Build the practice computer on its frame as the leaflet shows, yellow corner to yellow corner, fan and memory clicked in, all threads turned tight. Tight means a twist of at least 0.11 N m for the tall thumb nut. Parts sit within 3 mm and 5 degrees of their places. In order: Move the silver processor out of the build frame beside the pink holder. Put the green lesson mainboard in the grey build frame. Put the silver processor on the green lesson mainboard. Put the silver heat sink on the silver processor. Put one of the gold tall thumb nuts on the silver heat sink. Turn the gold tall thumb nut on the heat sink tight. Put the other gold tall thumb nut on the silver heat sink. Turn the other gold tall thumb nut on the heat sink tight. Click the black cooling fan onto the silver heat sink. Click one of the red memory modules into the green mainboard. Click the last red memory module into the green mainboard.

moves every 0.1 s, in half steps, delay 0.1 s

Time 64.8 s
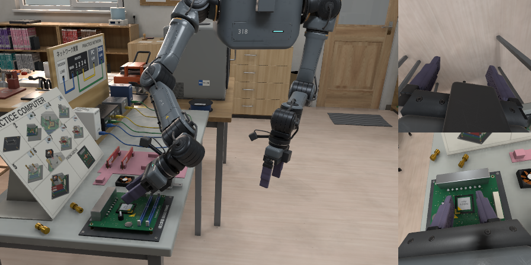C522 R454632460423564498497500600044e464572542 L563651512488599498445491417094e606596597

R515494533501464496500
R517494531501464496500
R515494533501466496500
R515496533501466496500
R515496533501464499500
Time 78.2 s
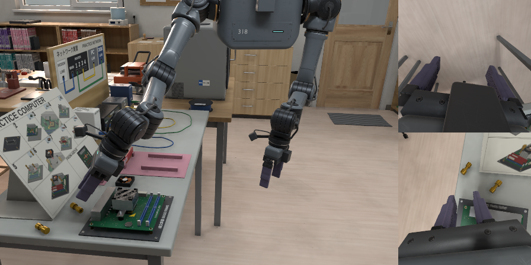C522 R429622440443581488479500598025e469569535 L563651512488599498445491417094e606596597

hold
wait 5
R496500504 B500500501
R493500510500502500500 B501499503
R489502514 B502498505
R486500517500504500500 B502498507
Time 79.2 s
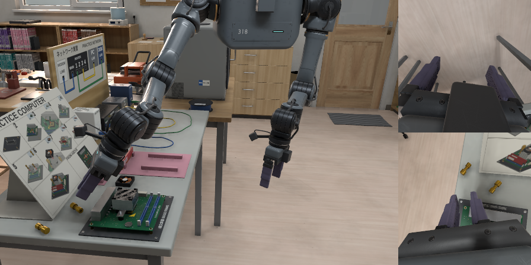C522 R429622440443581488479500598025e468569535 L564651512488599498446491416094e606596597

R483500522500504500500 B503498509
R480500528500504500500 B503497512
R477502533500506500500 B504496513
R472500537500506500500 B504496515
R469500540500506500500 B505495516
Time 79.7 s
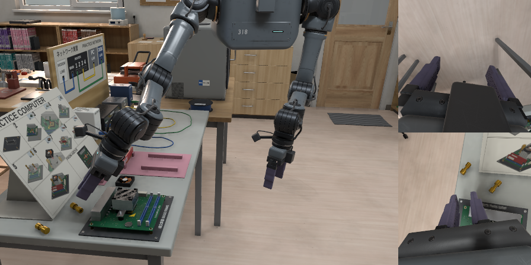C522 R429622441443581488479500598025e464573536 L566651510488599497449491414094e605596597

R468500542500508500500e478512530 B505495518
R466500546500508500500e479512531 B506495519
R463500549500508500500 B506495520
R461500553500508500500 B506494521
R460500555501510502500 B507494522
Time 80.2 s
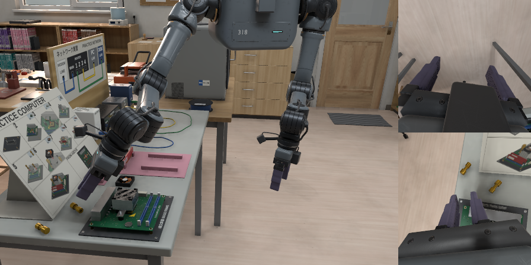C522 R429622441443581487479500598025e460576535 L571651508488599496456491411094e603596597

R457500556501510502500 B507494522
R459500555500510500500 B507493523
R459500559500510500500 B507493523
R456500559500510500500 B507493524
R456500558500510500500 B507494524
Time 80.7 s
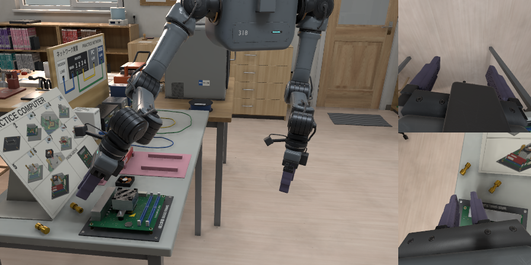C522 R429622441442581488479500598025e454578534 L577651505488599495464491407094e601596596

R458502557500510500500 B507494523
R459502555502508499500 B507494522
R458500555502508499500 B507494522
R459500553500510500500 B506494522
R462500552501510502500 B506494521
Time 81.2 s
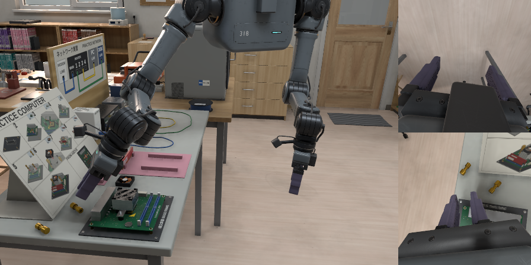C522 R429622441443581488479500598025e450579534 L583651503489599494472491404094e599596596

R464500548501508502500 B506494519
R466500544500506500500e483498529 B506495518
R471500541500506500500 B505495517
R476500538500508500500 B504496515
R473502534 B504496514
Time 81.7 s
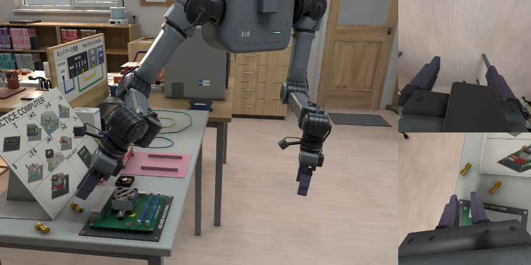C522 R429622441443581487479500598025e447578532 L588651502489599493479491403094e597596596

R475500528500504500500 B504497512
R482500525500504500500 B503497510
R489500520500504500500 B502498508
R489502515 B502498506
R491500510500502500500 B501499504
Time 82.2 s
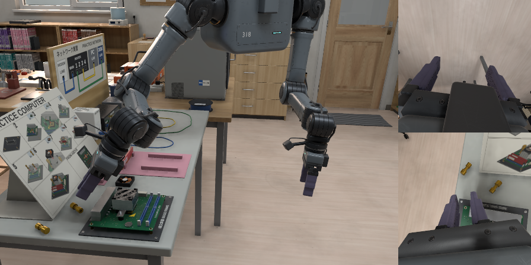C522 R429622441443581487479500598025e447578531 L591651501490599493483491402094e597596595

hold
hold
hold
hold
hold
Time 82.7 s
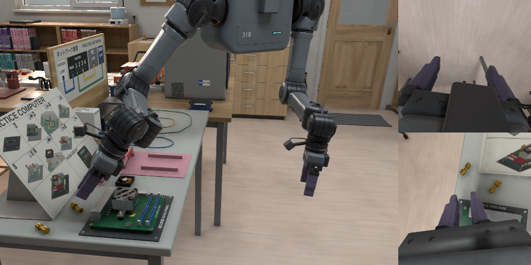C522 R429622441443581487479500598025e447578531 L591651501490599493483491402094e597596596

R497502497497506499500
R492504497494512496500
R487506494492520495500
R484508491489524494505
R478510487489528494500
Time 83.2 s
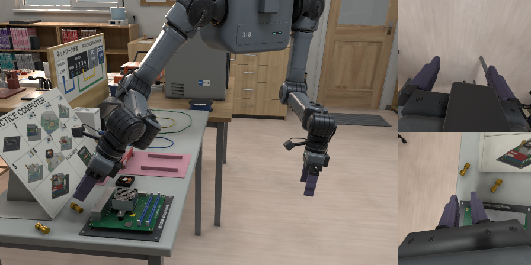C522 R427623440444582490491506599025e450580529 L591651501490599493483491402094e597596596

R476512488488532492500
R475512486490536491500
R473512487495536491500
R471512486498534494500
R469514486503534497500
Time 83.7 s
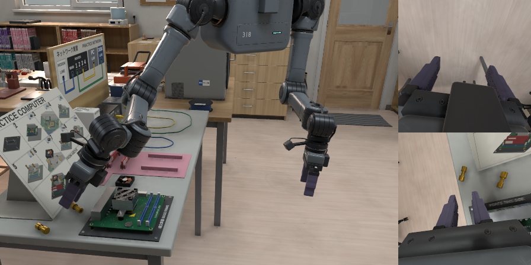C522 R420626436449586500523513596030e456580518 L591651501490599493483491402094e597596596

R467514487510534498500
R467512487513532501500
R472510487514528503500
R477508492514522503500
R483504496512514504500
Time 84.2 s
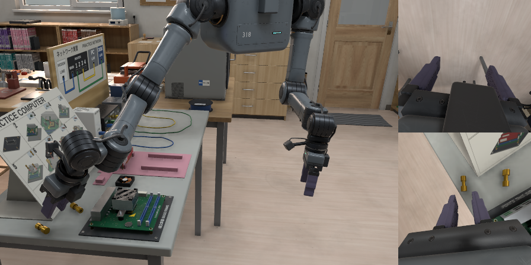C522 R411630432452584526552503585030e461571499 L591651501490599493483491402094e597596596

R488502496510508503500
R493502498504504500500
hold
hold
hold
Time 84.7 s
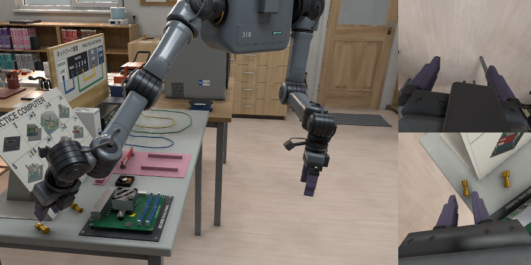C522 R409630432453582532556500583030e462568495 L591651501490599493483491402094e597596596

R497514503
R490528508e513502495
R487540511
R485544510500498500500
R485544510
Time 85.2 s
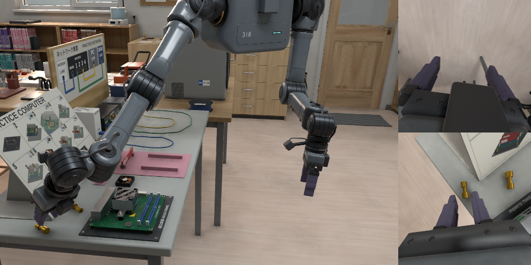C522 R407637434453582532556500583030e465568493 L591651501490599493483491402094e597596596

R487538510
R490530506
R493520503
R496510501
hold
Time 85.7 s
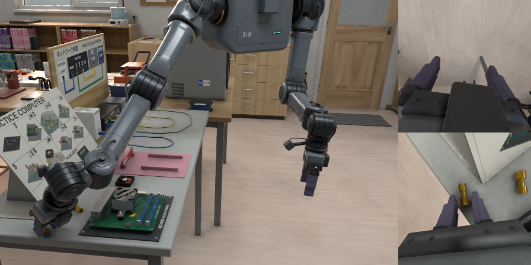C522 R404646436452582532555500583030e466567491 L591651501490599493483491402094e597596596

hold
R500500500498498501470
hold
R500502500500500500500
R500500500
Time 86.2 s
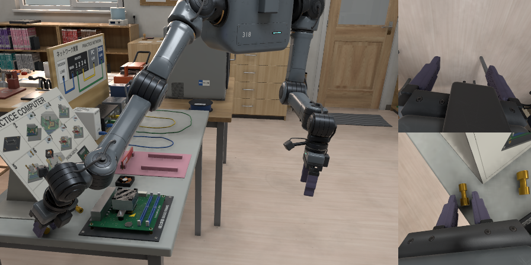C522 R404646436452582531554500584028e466568492 L591651501490599493483491402094e597596596

hold
R500500500
hold
hold
hold
R500480500
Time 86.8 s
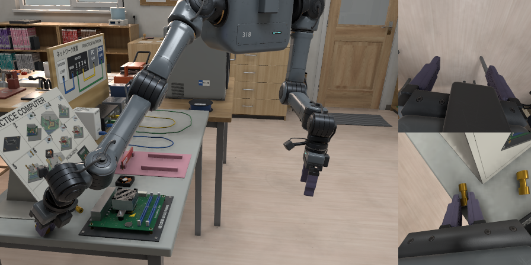C522 R404646436452582531555500584016e466568492 L591651501490599493483491402094e597596596

R500460500
R501446504495504504500
R507440506488508509500
R513458512483514511500
R517480515478518515500
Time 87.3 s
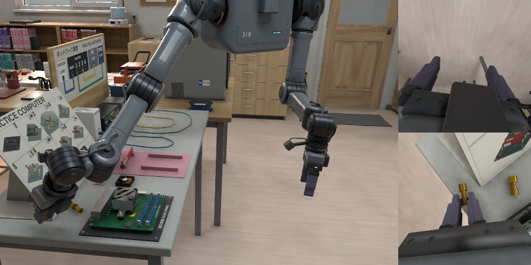C522 R405633437450582527558509581016e460573502 L591651501490599493483491402094e597596596

R519492516474518516500e491518533
R519496516474518516500e491516531
R517496515474518516500e486512531
R517494515472516515500e481510533
R518492514472516515500e474506538
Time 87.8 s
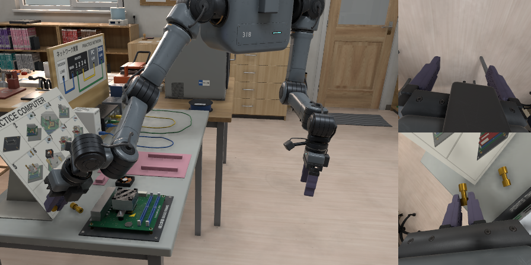C522 R410631441441579516567537565016e456577511 L591651501490599493483491402094e597596596

R519494516471514513500e470500539
R519492516469512514500e470498539
R522492517469512514500e466494535
R522492517468510512500e465486533
R522492517468508510500e465484531
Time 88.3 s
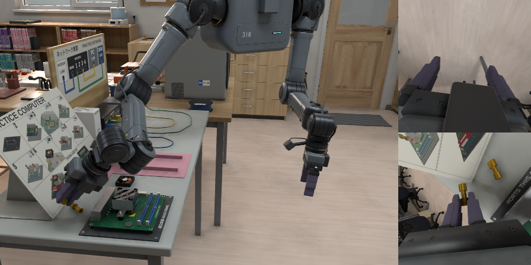C522 R417629446431572499566564539016e447575522 L591651501490599493483491402094e597596596

R524490518467506509500e462480530
R527490520466504507500e462476530
R528490521465502505500e464478535
R530492521466500500500e474486542
R534494521466496494500e489504560
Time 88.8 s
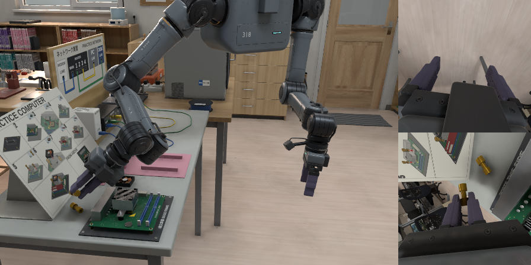C522 R423626451427565481563576516016e438570531 L591651501490599493483491402094e597596596

R537492522465494492500e507526579
R535492523466494490500e526538601
R534492521468494484500
R533492517471492481500
R531492518472490479500
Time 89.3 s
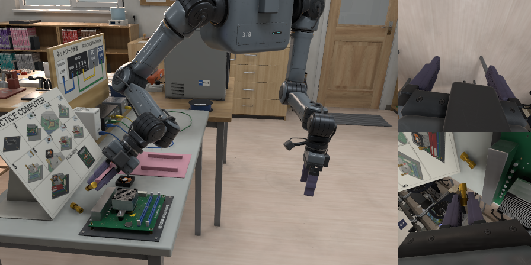C522 R433624457436563457571570496016e444578559 L592651501490599493483491402094e597596596

R531492518474490476500
R533492517475490473500
R533494517478490472500
R533494517480490471500
R530496516481492469500
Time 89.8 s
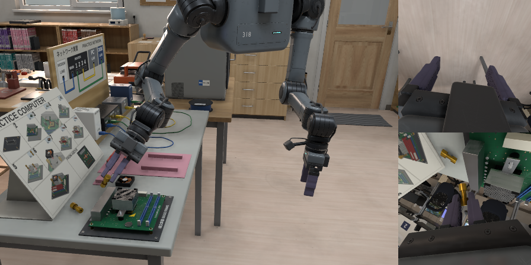C522 R442622461455564438586549488016e457577586 L591651501490599493483491402094e597596596

R530498516483494468500
R530496516485494467500
R528496517485494467500
R526496518485494467500
R525500516487494466500
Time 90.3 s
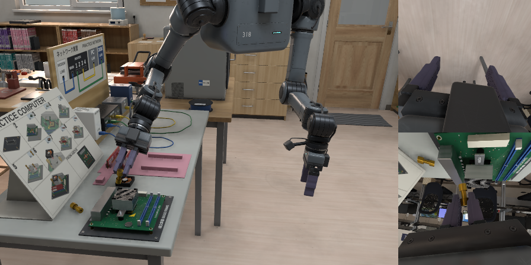C522 R449620466478563426597519487016e461571597 L591651501490599493483491402094e597596596

R522518513489496472500
R516534509493498481500
R511538506496498489500
R505532502
R500518500
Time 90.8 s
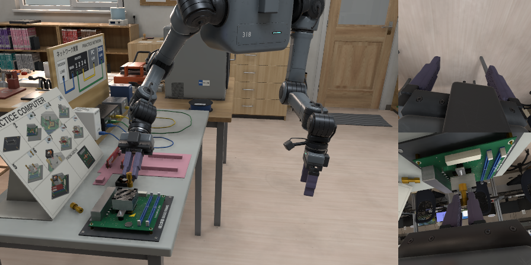C522 R454627469493560420599499490016e463571600 L592651501490599493483491402094e597596596

hold
hold
hold
R499502498
R497504499
R497506499499500503500
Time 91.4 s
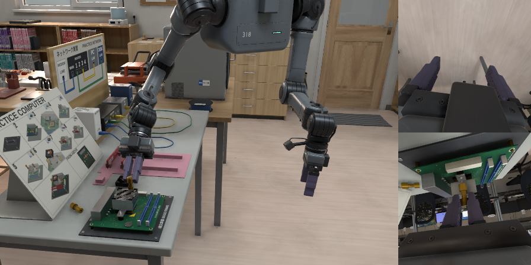C522 R454629468492560420599499490016e463571599 L591651501490599493483491402094e597596596

R499508498
R500508500
R500508500
R500508500
R500508500
